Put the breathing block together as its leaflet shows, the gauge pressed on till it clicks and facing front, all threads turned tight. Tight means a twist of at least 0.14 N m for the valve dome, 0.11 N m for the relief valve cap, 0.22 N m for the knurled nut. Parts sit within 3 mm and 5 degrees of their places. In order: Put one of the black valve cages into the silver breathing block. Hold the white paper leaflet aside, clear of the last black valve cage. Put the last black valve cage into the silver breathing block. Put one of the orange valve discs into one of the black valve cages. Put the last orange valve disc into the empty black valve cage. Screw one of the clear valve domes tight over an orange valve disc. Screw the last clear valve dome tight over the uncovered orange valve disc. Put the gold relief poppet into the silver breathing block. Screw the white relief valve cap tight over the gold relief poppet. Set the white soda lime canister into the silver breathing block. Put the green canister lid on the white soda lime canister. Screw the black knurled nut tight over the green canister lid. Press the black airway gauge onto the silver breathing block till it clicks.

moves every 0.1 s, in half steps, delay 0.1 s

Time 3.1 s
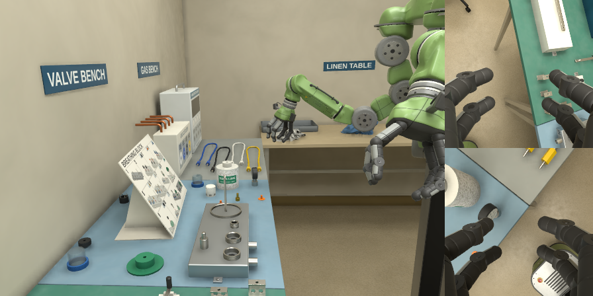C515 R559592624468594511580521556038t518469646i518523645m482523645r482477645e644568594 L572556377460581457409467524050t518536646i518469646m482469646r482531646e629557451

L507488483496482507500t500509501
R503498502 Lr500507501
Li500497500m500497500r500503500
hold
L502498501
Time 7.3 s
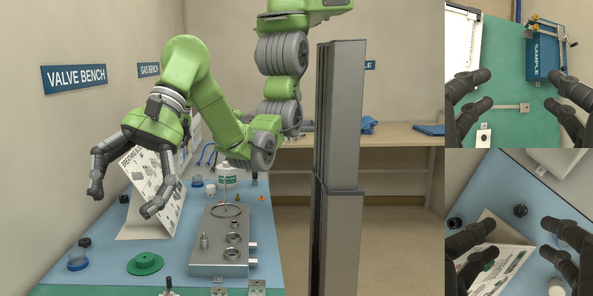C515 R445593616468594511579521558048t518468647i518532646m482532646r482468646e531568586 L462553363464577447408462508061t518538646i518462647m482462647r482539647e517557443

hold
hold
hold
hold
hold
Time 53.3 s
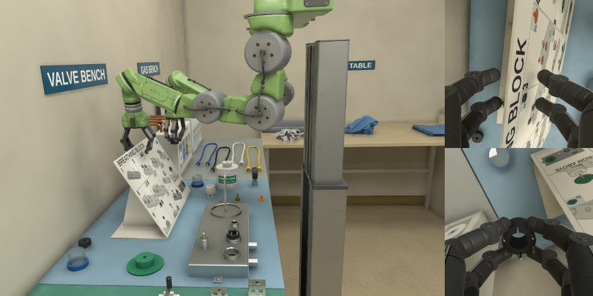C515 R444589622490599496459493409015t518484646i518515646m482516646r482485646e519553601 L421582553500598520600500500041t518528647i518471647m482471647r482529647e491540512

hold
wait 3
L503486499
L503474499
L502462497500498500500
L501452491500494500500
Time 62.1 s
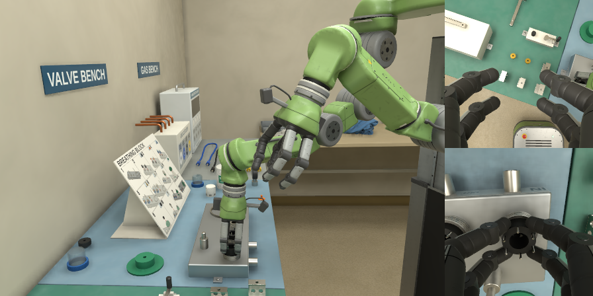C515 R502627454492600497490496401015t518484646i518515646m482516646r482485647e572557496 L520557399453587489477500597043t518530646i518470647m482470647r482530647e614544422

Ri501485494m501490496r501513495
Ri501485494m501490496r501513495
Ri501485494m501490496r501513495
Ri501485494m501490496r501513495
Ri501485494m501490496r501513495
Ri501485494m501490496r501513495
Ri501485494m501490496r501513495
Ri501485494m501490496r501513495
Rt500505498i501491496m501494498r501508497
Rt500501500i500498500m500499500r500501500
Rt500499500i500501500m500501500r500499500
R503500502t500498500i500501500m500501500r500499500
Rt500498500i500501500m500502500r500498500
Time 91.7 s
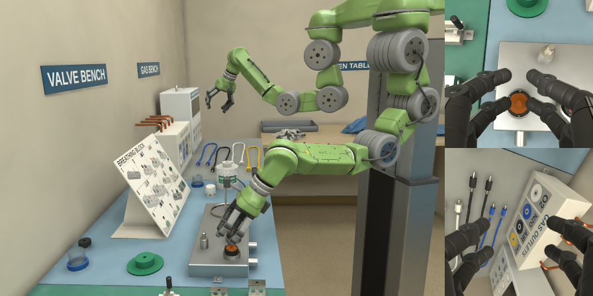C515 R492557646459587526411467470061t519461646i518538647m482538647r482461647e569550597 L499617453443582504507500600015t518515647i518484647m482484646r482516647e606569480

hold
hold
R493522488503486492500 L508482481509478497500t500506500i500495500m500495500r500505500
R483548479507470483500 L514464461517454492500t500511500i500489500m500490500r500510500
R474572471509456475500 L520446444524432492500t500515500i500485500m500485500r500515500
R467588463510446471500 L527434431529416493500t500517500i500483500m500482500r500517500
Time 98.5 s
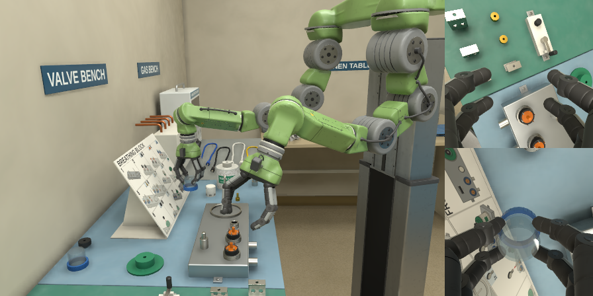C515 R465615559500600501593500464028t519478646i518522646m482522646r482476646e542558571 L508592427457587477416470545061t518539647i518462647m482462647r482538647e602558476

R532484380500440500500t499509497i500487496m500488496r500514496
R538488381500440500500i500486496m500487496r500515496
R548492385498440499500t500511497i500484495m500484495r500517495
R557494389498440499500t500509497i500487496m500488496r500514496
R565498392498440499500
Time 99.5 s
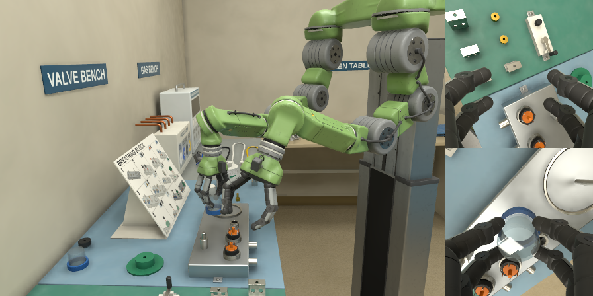C515 R492612495499600501571500571028t519478646i518523646m482523646r482476646e552557544 L508592427457587477416470544061t518539647i518462647m482462647r482538647e602558476

R554498416498452499500
R541498438498464499500
R521498468497482501500
Rt500510497i500484495m500484495r500516495
R502498504
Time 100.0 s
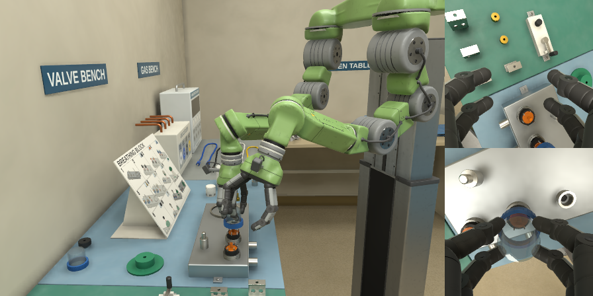C515 R504612475500600501539500592028t519478646i518522646m482523646r482477646e555553533 L508593427457587477416470544061t518539647i518462647m482462647r482538647e602558476

hold
Rt499508497i500487496m500488496r500513496
R501498503500500500500
R501500503
R499504504
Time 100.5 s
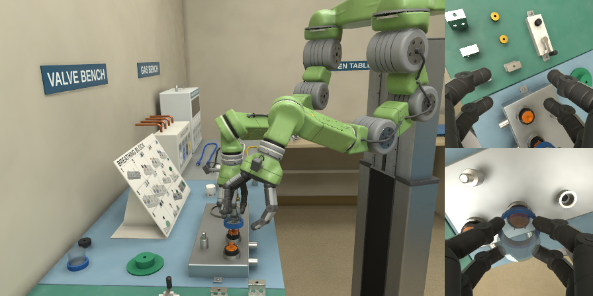C515 R504612475500600500539500592029t519478646i518523646m482523646r482476646e555554533 L508592427457587477416470544061t518539647i518462647m482462647r482538647e602558476

R498510506
R499516504
R501520503
R501520503
R502524504
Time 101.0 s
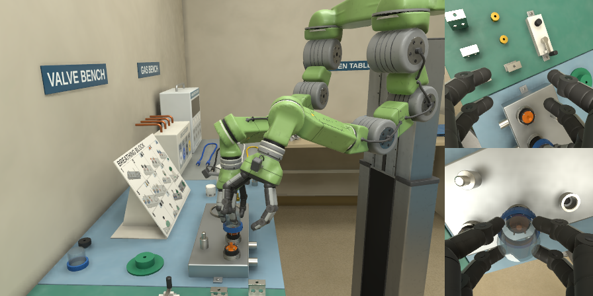C515 R504616475500600500539500592029t519478646i518523646m482523646r482476646e555554533 L508592427457587477416470544061t518539647i518462647m482462647r482538647e602558476

R502528501
R502526501
R502518501
R502510504
R502502504
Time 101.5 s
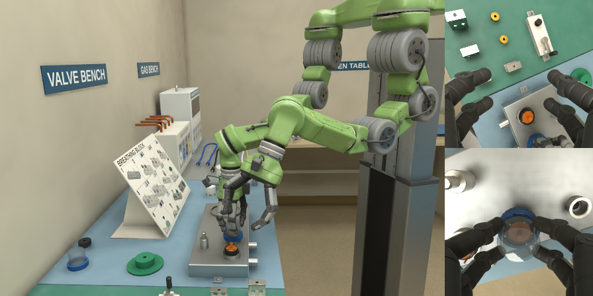C515 R504623475500600500539500592029t519478646i518523646m482523646r482476646e555556533 L508592427457587477416470544061t518539647i518462647m482462647r482538647e602558476

Rt499510497i501484495m501485495r501516495
Rt499508498i501487496m501487496r501514496
Rt500509498i501486496m501486496
R501500503500514500500t500511496i501482494m501483494r501518494
R501500503500542500500t500513495i501480493m501481493r501520493
R502500504500570500500
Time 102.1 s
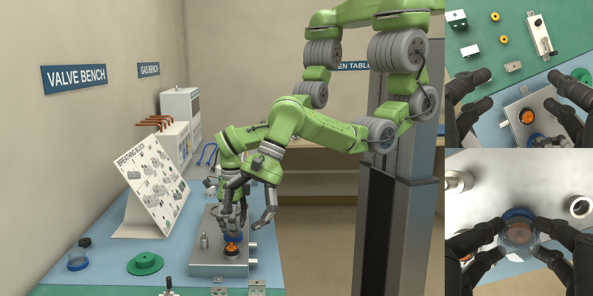C515 R504623475500600500543500590028t519478646i518523646m482523646r482476646e555556533 L508592427457587477416470544061t518539647i518462647m482462647r482538647e602558476

R502500504500594500500t499512496
R501500503500606500500
R502500504500612500500
R503500502500612500500
R502500501500610500500
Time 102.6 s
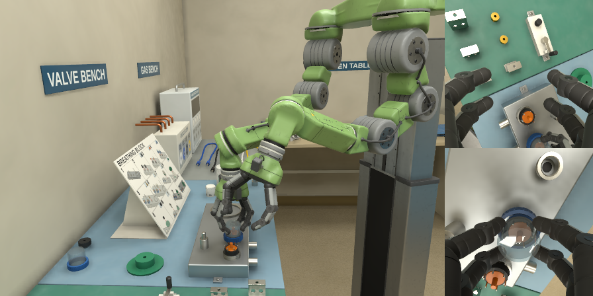C515 R504623475500600500597500525028t519479646i518522646m482522646r482477646e555554533 L508592427457587477416470544061t518539647i518462647m482462647r482538647e602558476

R502500501500610500500
R502500501500612500500
R502500501500612500500
R501500503499610502500
R501500503499610502500
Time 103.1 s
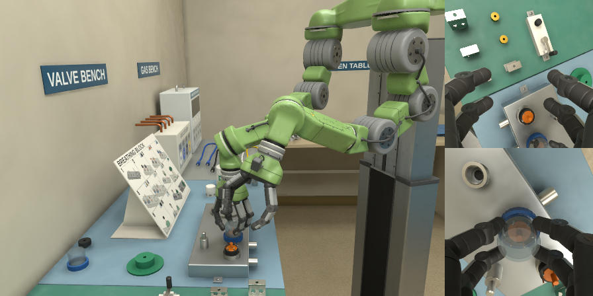C515 R504623475500600501570500429028t519478646i518522646m482522646r482477646e554550533 L508592427457587477416470545061t518539647i518462647m482462647r482538647e601558476

R502500501498610499500
R501500503498610499500
R501500503500612500500
R502500501500612500500
R502500501500610500500
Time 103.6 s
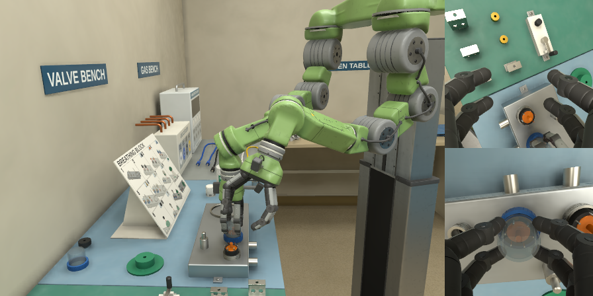C515 R504623475501600500473500404028t519478646i518522646m482522646r482477646e554546532 L508592427457587477416470544061t518539647i518462647m482462647r482538647e601558476

R501500503500610500500
R501500503500612500500
R501500503499612502500
R501500503499610502500
R501500503500610500500
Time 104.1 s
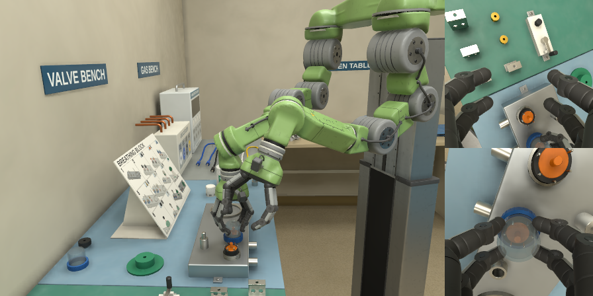C515 R504623475500600500403500476028t519478646i518522646m482522646r482477646e553542532 L508592427457587477416470544061t518539647i518462647m482462647r482538647e602558476

R501500503500612500500
R501500503500610500500
R501500503500610500500
R501500503500612500500
R501500503500612500500
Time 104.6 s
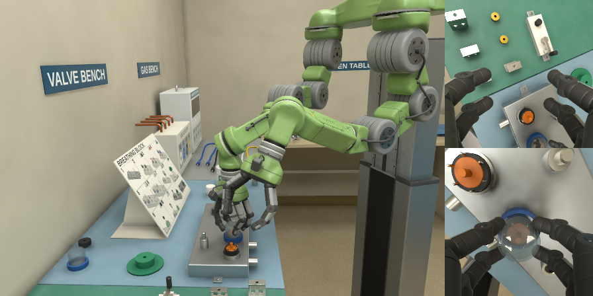C515 R504624475500600500430500572028t519478646i518522646m482522646r482477646e552538531 L508592427457587477416470544061t518539647i518462647m482462647r482538647e601558476

R501500503500584500500i501481493m501482494r501519493
R501500503500540500500
R501500503500510500500
hold
hold
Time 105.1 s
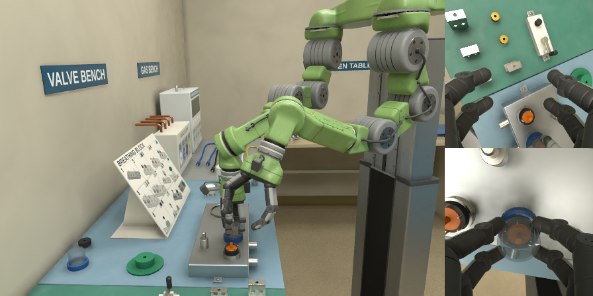C515 R504624475500600500484500599028t519478646i518522646m482522646r482477646e552538531 L508592427457587477416470544061t518539647i518462647m482462647r482538647e601558476

Rt500506498i501490497m501491497r501510497
Rt501500500i500499500m500499500r500501500
Rt500499500i500501500m500501500r500499500
Rt500498500i500501500m500501500r500499500
Rt499498500i500502500m500502500r500498500
Rt499497500i500502500m500502500r500498500
Rt499492500i500509500m500508500r500492500
Rm500510500r500491500
Ri500506500m500507500r500494500
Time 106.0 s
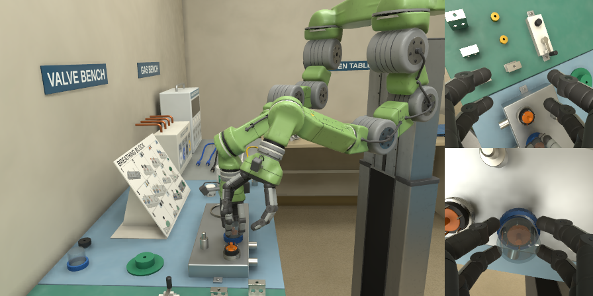C515 R503624475500600500483500599042t518471646i518529647m482529646r482470646e552539531 L508592427457587477416470544061t518539647i518462647m482462647r482538647e601558476

Rm500502500r500499500
R503498502500484500500t500499500e503518502 Le498498499
R503498502500458500500
R502498504500428500500
R501496503500404500500
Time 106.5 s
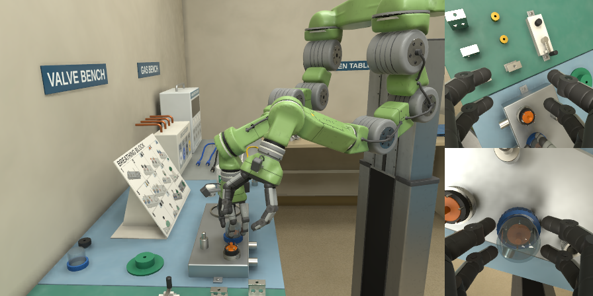C515 R504624475500600500462500593049t518467646i518533646m482533646r482467646e553541532 L508592427457587477416470544061t518539647i518462647m482462647r482538647e602558476

R502498504500390500500
R503498502500386500500
R503498502500386500500
R502496501500386500500
R501496503500386500500
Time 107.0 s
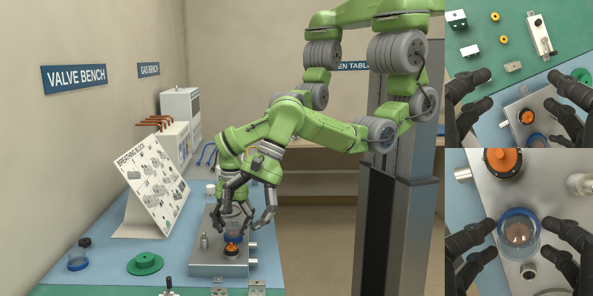C515 R504624475500600500400500503049t518467646i518533646m482533646r482467646e554545532 L508592427457587477416470544061t518539647i518462647m482462647r482538647e602558476

R501496503498386499500
R502498504500386500500
R501498503500386500500
R502498501500386500500
R502498501500386500500
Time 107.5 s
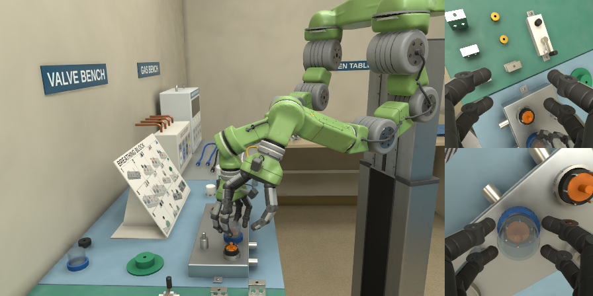C515 R503623475500600500441500419049t518467646i518533646m482533646r482467646e554548533 L508592427457587477416470544061t518539647i518462647m482462647r482538647e602558476

R503500502500386500500
R502498504500386500500
R502498504500386500500
R501498503500386500500
R501498503500412500500
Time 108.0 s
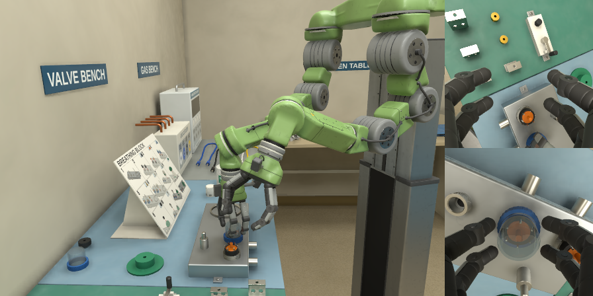C515 R504623475500600500544500410049t518467646i518533646m482533646r482467646e554551533 L508592427457587477416470544061t518539647i518462647m482462647r482538647e602558476

R502498504500458500500
hold
R503500502
hold
Rt500505500i500495500m500495500r500505500
Rt500510500i500489500m500489500r500511500
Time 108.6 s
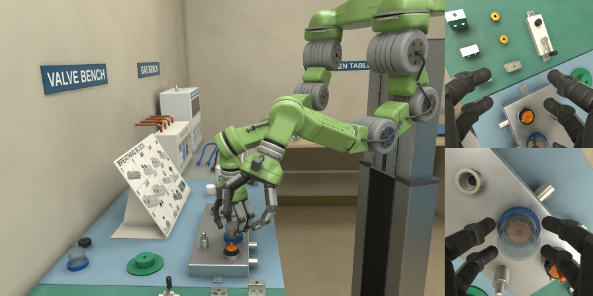C515 R504623475500600500568500427049t518468646i518533646m482533646r482467646e554552533 L508592427457587477416470544061t518539647i518462647m482462647r482538647e602558476

Rt500511500i500488500m500489500r500512500
Rt500501500i500499500m500499500r500501500
Rt500502499i500495498m500496499r500504499
Rt500506498i500489496m500490497r500510497
Rt500509497i500486496m500487496r500513496
Ri500489497m500489497r500511497
R501496503498514499500t500507498m500490497
R501496503498542499500
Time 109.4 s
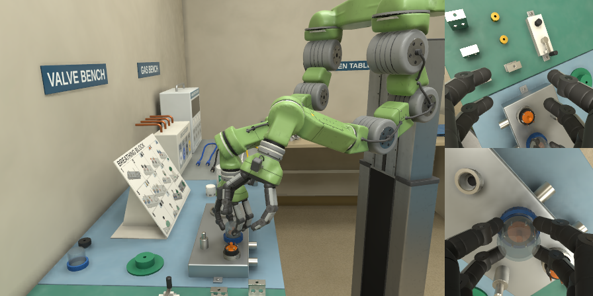C515 R504624475500600500568500426030t519477645i518523646m482523646r482477646e554552533 L508592427457587477416470544061t518539647i518462647m482462647r482538647e602558476

R501498503500572500500
R501498503500598500500
R501496503500610500500t500507498i500488497m500489497r500511497
R501498503500614500500t500509498i500486496m500487496r500513496
R501498503500614500500t500510497i500484495m500485495r500515495
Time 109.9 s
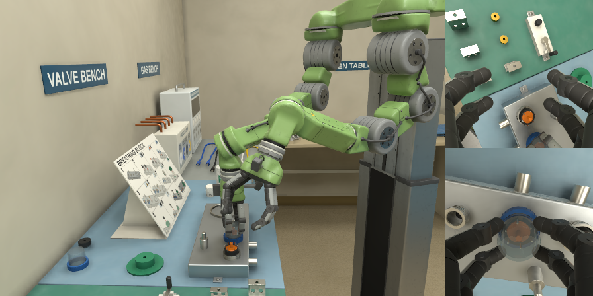C515 R504624475501600500503500400031t519477645i518523646m482523646r482477646e554550533 L508592427457587477416470544061t518539647i518462647m482462647r482538647e602558476

R502498504499614502500t500511497m500485495r500516495
R502498504499614502500r500516494e499492497
R502498501500614500500e497500498
R502498501500614500500i500484494
R502496501500614500500
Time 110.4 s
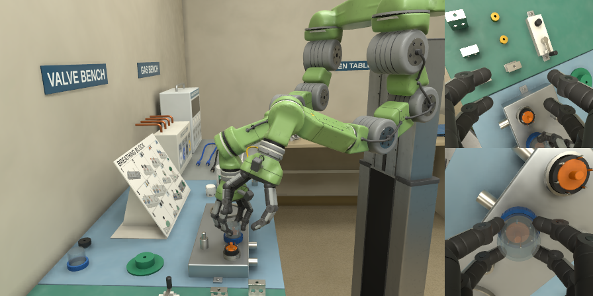C515 R504624475500600500413500451029t519477646i518523646m482522645r482477646e554547533 L508592427457587477416470544061t518539647i518462647m482462647r482538647e602558476

R501498503500614500500
R501498503500616500500
R502496501500616500500
R502496501500614500500
R502498501499612502500
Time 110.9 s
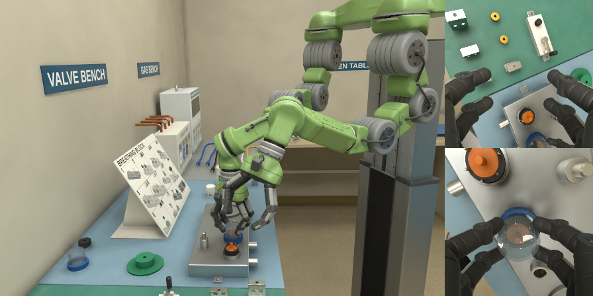C515 R504624475501600500416501554029t519477646i518522645m482522645r482477646e553542532 L508592427457587477416470544061t518539647i518462647m482462647r482538647e601559476

R502496501501614503500
R502496501500588500500
R501496503500542500500
R501496503
hold
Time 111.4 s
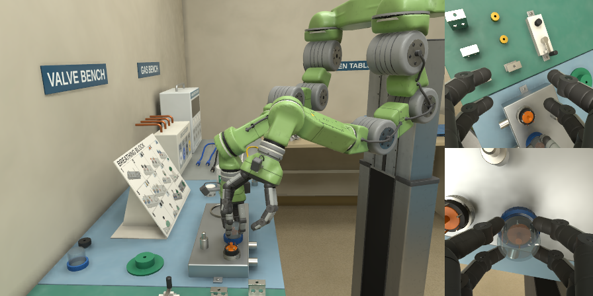C515 R504624475500600500484500599029t519478646i518523645m482522645r482477645e553540531 L508592427457587477416470544061t518539647i518462647m482462647r482538647e601559476

hold
Rt500505498i500492498m500492498r500508498
Rt500501500i500499500m500499500r500501500
Rt500499500i500501500m500501500r500499500
Rt500498500i500501500m500501500r500499500
Rt500498500i500501500m500502500r500498500
Rt500497500i500502500m500502500r500498500
Rt500493500i500508500m500508500r500492500
Ri500508500m500509500r500491500
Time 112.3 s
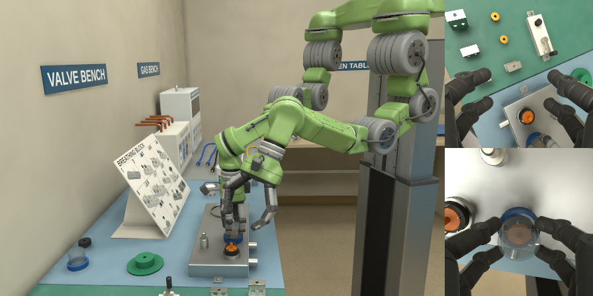C515 R504624475500600500484500599035t519474646i518526646m482526646r482474646e553540531 L508592427457587477416470544061t518539647i518462647m482462647r482538647e601558476

Rt499495500i500505500m500507500r500494500
Rm500502500
R503500502500484500500e501518503 Le498498499
R503500502500458500500t500499501r500500501
R502498504500428500500
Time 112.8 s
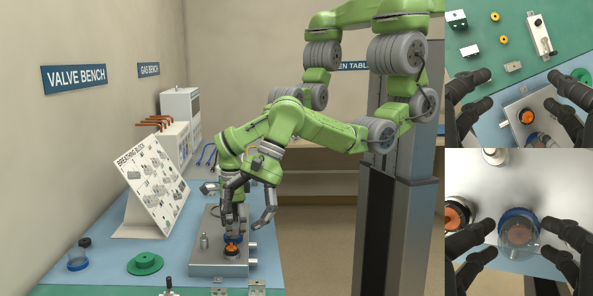C515 R503624475500600500479500598049t518468646i518532646m482533646r482467646e553541531 L508592427457587477416470544061t518539647i518462647m482462647r482538647e602558476

R501496503500404500500
R502500504500390500500
R503500502500386500500
R503498502500386500500
R501498503500386500500
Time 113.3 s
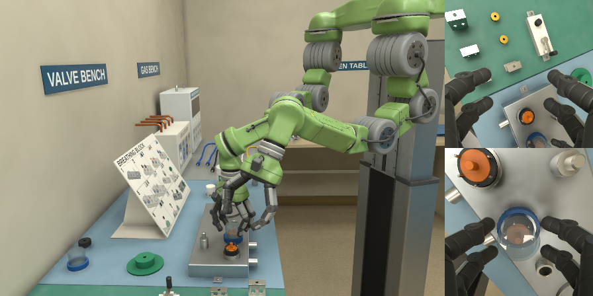C515 R504624475500600500411500545050t518467647i518532646m482533646r482467647e554545532 L508592427457587477416470544061t518539647i518462647m482462647r482538647e602558476

R501498503500386500500
R501498503500386500500
R503498502498386499500
R503498502500386500500
R502500504500386500500
